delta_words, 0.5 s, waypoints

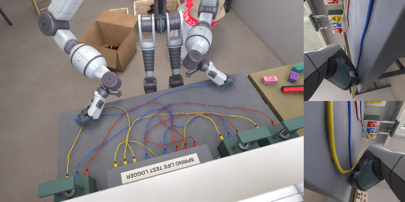R -413 814 470, -87 49 -9, 7 -6 -100, 1, tips 20 44 153, 23 75 156, 8 54 93. L 391 814 697, 80 49 34, -42 6 91, 1, tips 21 -43 153, 24 -74 156, 9 -55 93. Camera 828, -5 82 57, 100 6 0

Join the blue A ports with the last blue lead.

R right 28 up 46 near 31 ccw 6 close 1t502508498i502487496m501499496 L right 9 up 40 near 34 cw 8 close 1t502494497i501507497m500500494
